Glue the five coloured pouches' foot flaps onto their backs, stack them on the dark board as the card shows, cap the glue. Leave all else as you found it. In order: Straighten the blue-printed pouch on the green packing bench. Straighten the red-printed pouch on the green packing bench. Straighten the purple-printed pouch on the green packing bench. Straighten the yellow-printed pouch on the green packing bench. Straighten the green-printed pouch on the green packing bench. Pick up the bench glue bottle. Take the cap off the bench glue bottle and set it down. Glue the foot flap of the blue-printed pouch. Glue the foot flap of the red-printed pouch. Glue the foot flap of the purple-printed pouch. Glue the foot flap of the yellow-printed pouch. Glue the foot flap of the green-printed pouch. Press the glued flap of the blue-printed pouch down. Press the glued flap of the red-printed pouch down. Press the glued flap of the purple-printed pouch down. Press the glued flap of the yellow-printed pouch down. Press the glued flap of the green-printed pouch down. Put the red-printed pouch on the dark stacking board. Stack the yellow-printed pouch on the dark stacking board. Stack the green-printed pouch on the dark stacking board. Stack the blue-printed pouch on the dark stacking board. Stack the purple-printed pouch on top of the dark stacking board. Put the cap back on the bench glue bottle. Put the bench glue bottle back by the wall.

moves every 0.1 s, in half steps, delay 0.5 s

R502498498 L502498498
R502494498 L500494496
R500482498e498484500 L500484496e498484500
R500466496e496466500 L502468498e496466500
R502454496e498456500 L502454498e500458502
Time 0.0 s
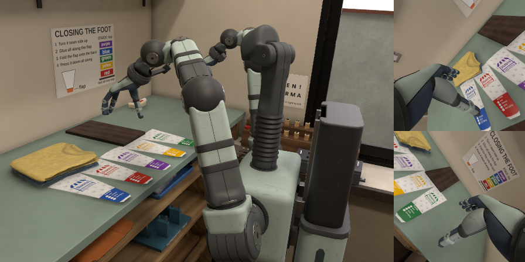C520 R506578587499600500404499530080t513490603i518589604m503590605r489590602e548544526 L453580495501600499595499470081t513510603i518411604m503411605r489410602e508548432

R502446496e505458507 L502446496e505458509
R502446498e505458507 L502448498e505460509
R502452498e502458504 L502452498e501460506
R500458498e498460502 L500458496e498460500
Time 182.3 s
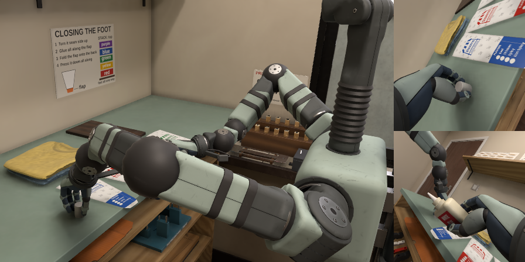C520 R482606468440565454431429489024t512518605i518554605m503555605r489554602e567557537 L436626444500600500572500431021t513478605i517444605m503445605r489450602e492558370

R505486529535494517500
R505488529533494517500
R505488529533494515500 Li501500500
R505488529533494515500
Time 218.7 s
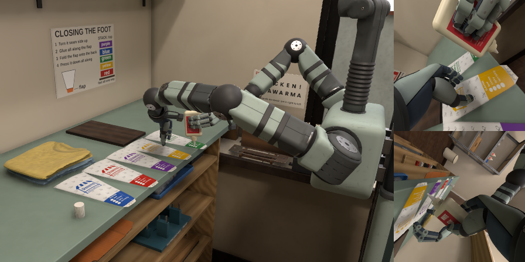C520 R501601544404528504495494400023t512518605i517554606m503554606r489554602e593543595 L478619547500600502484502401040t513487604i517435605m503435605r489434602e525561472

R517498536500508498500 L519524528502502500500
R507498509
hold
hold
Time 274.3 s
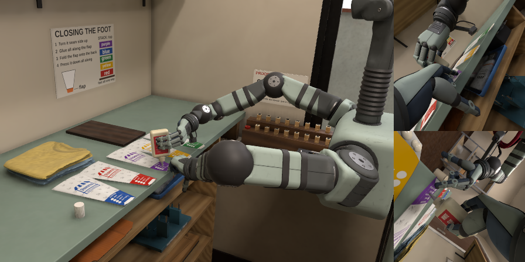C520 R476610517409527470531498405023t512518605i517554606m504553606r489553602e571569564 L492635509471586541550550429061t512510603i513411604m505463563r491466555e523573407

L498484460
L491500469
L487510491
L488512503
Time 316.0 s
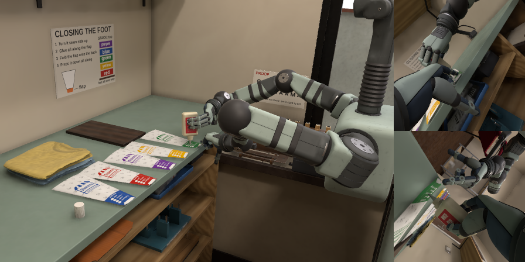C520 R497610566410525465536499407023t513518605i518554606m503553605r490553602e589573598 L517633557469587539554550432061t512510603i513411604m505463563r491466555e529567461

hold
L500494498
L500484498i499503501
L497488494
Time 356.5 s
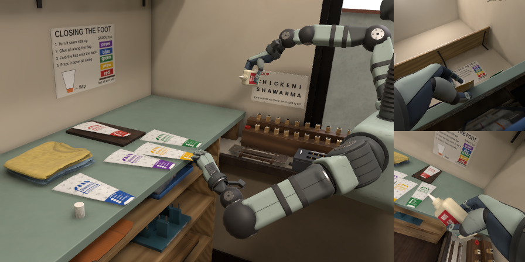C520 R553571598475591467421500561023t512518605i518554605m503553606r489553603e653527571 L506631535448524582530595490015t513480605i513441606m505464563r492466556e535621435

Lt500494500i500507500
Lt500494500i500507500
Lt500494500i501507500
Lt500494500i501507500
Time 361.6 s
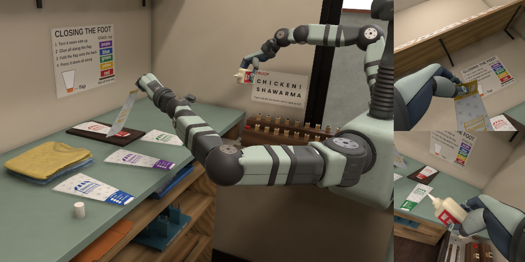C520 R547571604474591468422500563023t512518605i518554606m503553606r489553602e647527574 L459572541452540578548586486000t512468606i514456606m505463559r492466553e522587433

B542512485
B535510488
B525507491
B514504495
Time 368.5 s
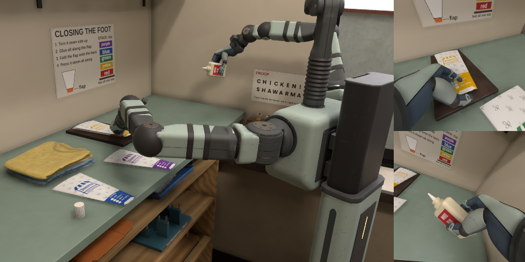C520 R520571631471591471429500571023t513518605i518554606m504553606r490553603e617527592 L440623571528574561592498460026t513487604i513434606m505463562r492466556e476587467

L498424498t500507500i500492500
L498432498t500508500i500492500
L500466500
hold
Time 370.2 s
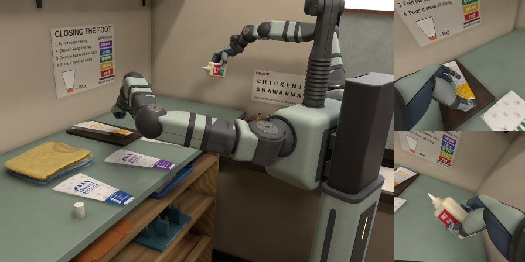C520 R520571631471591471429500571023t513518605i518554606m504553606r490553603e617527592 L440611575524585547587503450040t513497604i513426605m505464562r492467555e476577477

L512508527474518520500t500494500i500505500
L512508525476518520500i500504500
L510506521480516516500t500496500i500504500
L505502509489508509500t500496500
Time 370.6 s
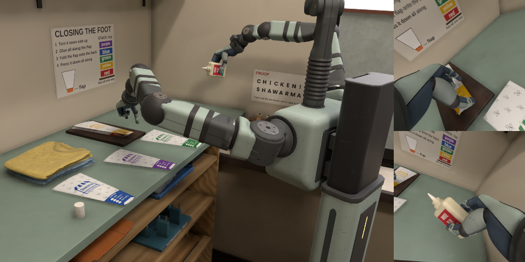C520 R520571631471591471429500571023t513518605i518554606m504553606r490553603e617527592 L442613580515595526578505437031t513492604i513433605m505463563r492466555e478572489

L502498500t500496500
Lt500498500i500501500m500500499
Lt500498500i500503500m500500498r500500499
Lt500498500i499500500m500500499r500501500
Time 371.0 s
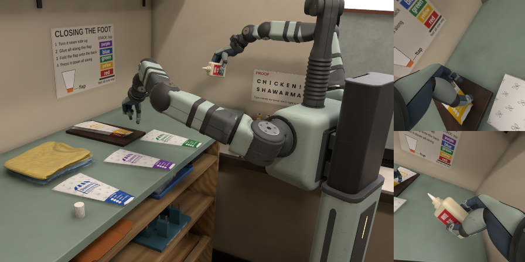C520 R520571631471591471429500571023t513518605i518554606m504553606r490553603e617527592 L444616586502600506567503426022t513486604i513439605m505463563r492466555e483567502

Lt500497500i500502500r500500499
L502500496t500499500i500498500m500500501r500500501
Li500499500
hold
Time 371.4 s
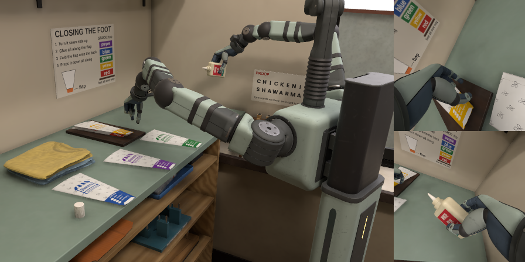C520 R521571631471591471429500571023t513518605i518554606m504553606r490553603e617527592 L444616587499600501564502423017t513482604i513441605m505463563r492466555e485566505

hold
B497499500
B489496499
B477492498
B464487498
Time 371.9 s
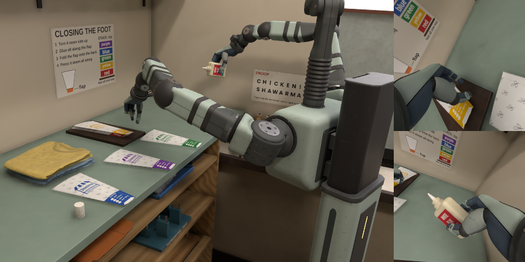C520 R521571631471591471429500571023t513518605i518554606m504553606r490553603e617527592 L444616587499600501564502423015t513480605i513442605m505463562r492466556e484566505

B454483497
B447481496
B443479496
L500502500 B442479496
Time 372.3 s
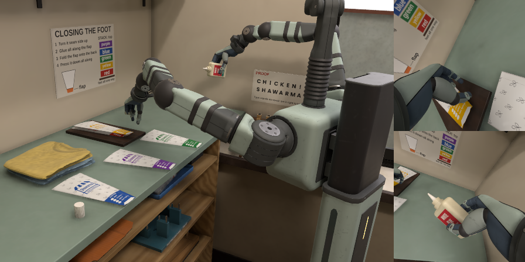C520 R521572631471591470429500571023t513518605i518554606m504553606r490553603e619527591 L445617587499600501564501423015t513480605i513441605m505463562r492466556e486566504

B446480496
B451482496
B460485497
B471490498
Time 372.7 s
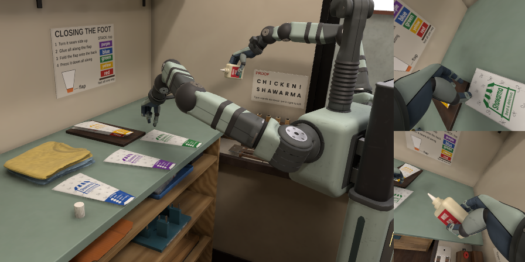C520 R542571622470591471430500571023t513518605i518554606m504553606r490553603e638527582 L465616579499600502563502423015t513480605i513441605m505463562r492466556e504566496

B484494499
hold
hold
hold
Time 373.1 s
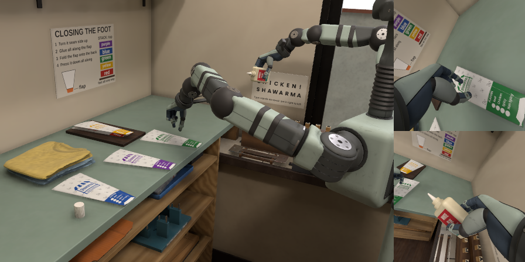C520 R566571613470591471431500572023t513518605i518554606m504553606r490553603e661527572 L489616570498600502562502422015t513480605i513441605m505463562r492466556e527567488

hold
hold
hold
hold
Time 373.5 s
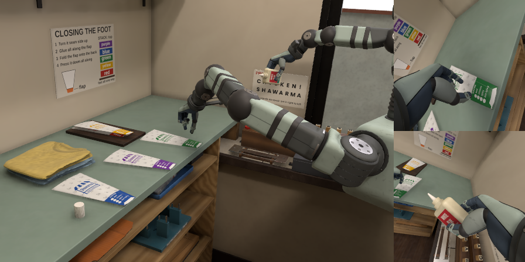C520 R575571609470591471431500572023t513518605i518554606m504553606r490553603e669527568 L497616567499600501562502422015t513480605i513441605m505463562r492466556e535567485

hold
hold
hold
L496518502
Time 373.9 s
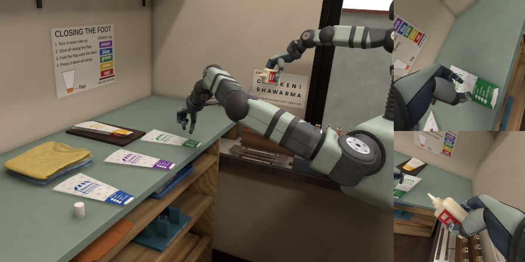C520 R574571609470591471431500572023t513518605i518554606m504553606r490553603e669527568 L496616567499600501562502422015t513480605i513441605m505463562r492466556e535566484

L489540507500502500500
L487552511
L489548509500502500500
L494538503
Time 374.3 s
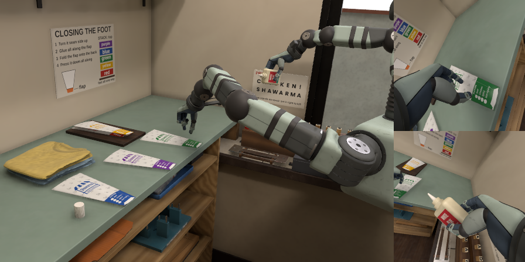C520 R574571609470591471431500572023t513518605i518554606m504553606r490553603e669527568 L496616568499600501562502422015t513480605i513441605m505463562r492466556e535567484

L502524498
L515510493502502500500
L527506488
L534506485500502500500
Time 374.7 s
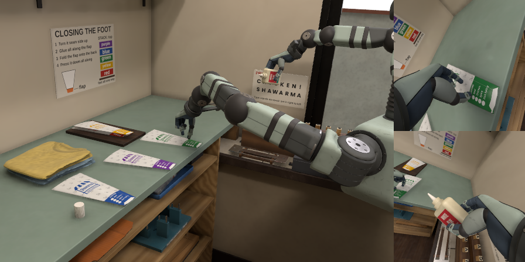C520 R574571609470591471431500572023t513518605i518554606m504553606r490553603e669527568 L494623569499600501561502421015t513480605i513441605m505463562r492466556e534570486

L536506485t501504501
L536506483500504500500t502505501
Rt501515497r500498499 L534504485t502506501
L521498490t502507501
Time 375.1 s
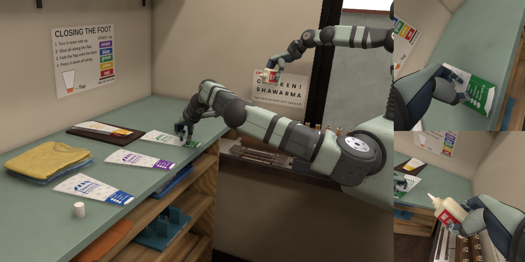C520 R574571609470591471431500572023t513518605i518554606m504553606r490553603e669527568 L495628570499600502560502420013t512478604i513441605m505463562r492466556e533573485

L513490493t502508502
L519476490
L527464486t500501500e499490490
L521474488t499497499
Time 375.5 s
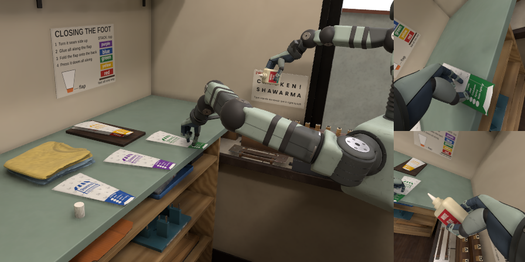C520 R574571609470591471431500572023t513518605i518554606m504553606r490553603e669527568 L501628567499600502559503419011t512476604i513441605m505463562r492466556e531572480

L509490493
L502498498
hold
L504498498502500500500t500499500
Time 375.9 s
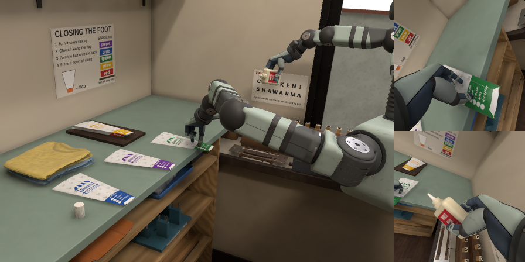C520 R574571610470591471431500572023t513518605i518554606m504553605r490552602e669527568 L505627565499600502558502419019t514484605i513441605m505463562r492466556e531570478

L511498493514496501500
L517500488530492503500
L520500484536492503500
L522500484538492502500
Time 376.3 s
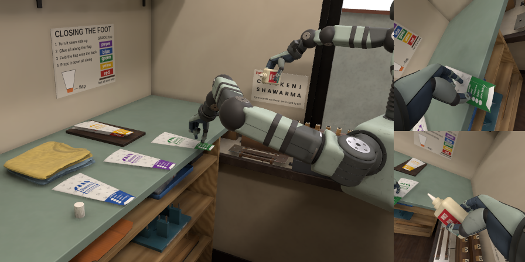C520 R574571609470591471431500572023t513518605i518554606m504553605r490552602e669527568 L508623564499600502558502419016t513481604i513441605m505463562r492466556e531570476

L523502486538490502500
L523502486538490504500
L521502486538492504500
L522504484538492502500
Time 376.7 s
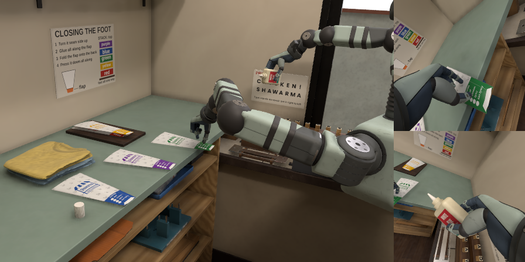C520 R574571610470591471431500572023t513518605i518554606m504553605r489552602e669527568 L509623563498599513561511421015t513480604i513441605m505463562r492466556e529572470

L523504486538492502500
L523504486538492504500
L523504488536492503500
L523504488536492505500e503562486
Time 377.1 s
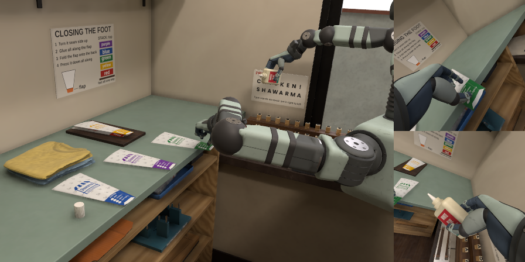C520 R574571609470591471431500572023t513518605i518554606m504553605r489552602e669527568 L514623561494592539565534432015t513480604i513441605m505463562r492466556e526579456

L521506492533494511500e506578501
L517510492531496515500e509586515
L513512493528498523500e510576527
L511516495525498530500e511568533
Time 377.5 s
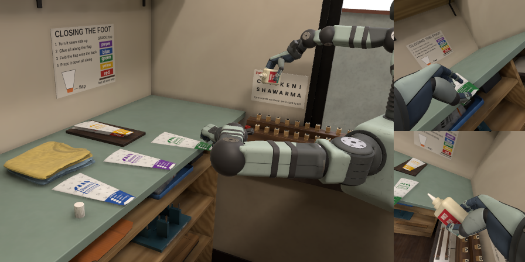C520 R574571609470591471431500572023t513518605i518554606m504553605r489552602e669527568 L518624559490577563569551449015t513480604i513441605m505463562r492466556e526588446

L508516497521498534500e513560535
L508516499519498538500e515554534
L506516501517500538500
L504516500517500538500
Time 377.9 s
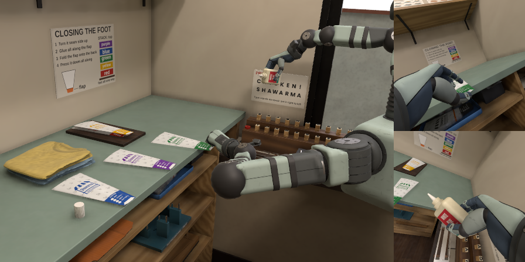C520 R574571609470591471431500572023t513518605i518554606m504553605r489552602e669527568 L522625557482559579568566466015t513480604i513441605m505463562r492466556e527603444

L493514505513500531500e517538516
L477510510508500521500e511526509
L463504513505500511500e503508510
L458498516e499498512
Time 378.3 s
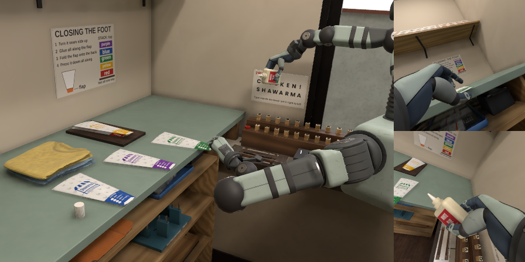C520 R574571609470591471431500572023t513518605i518554606m504553605r489552602e669527568 L523628556469540586550584479015t513480604i513441605m505463562r492466556e530615450

L469498513
hold
L500498500
hold
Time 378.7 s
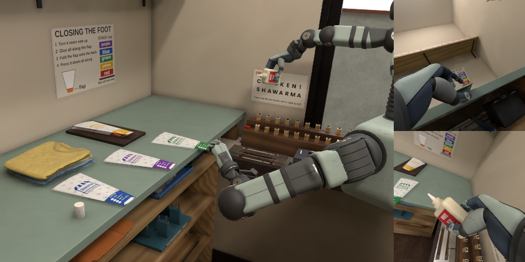C520 R574571609470591471431500572023t513518605i518554606m504553605r489552602e669527568 L521630558462525589530594487015t513480604i513441605m505463562r492466556e533623454

Lt500496500i500504500
hold
Lt500496500i500505500
Lt500496500i500505500
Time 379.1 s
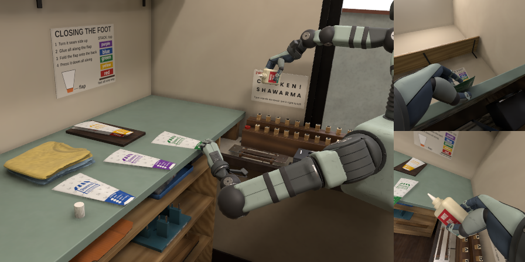C520 R574571609470591471431500572023t513518605i518554606m504553605r489552602e669527568 L514631560462523590529595488015t513480604i513441605m505463562r492466556e532622456

Li500505500
Lt499496500i500505500
Lt500496500i501505500
Lt500496500i501505500
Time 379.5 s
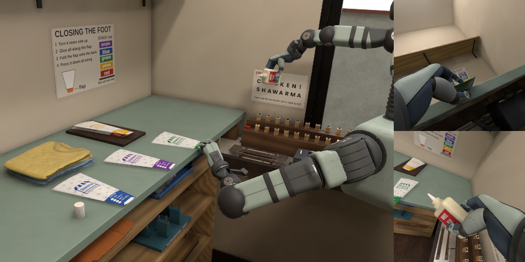C520 R574571609470591471431500572023t513518605i518554606m504553605r489552602e669527568 L514631560462523590529595488011t513477604i513445605m505463562r492466556e532622456

Lt500496500i501505500
Lt500496500i501505500
Lt500496500i501506499
Lt500495500i501506498
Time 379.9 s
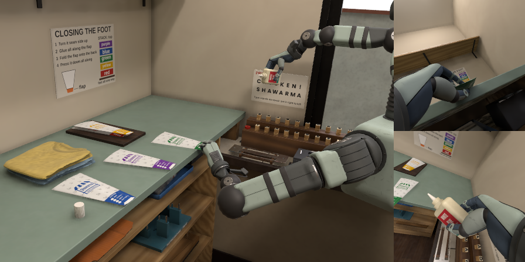C520 R574571609470591471431500572023t513518605i518554606m504553605r489552602e669527568 L514631560462523590529595488004t513473604i513450606m505463562r492466556e532622456

Lt500494500i501506498
Lt499493499i500505498
Lt500495498i500502499
Lt500494498i500505499m500500499r500500498
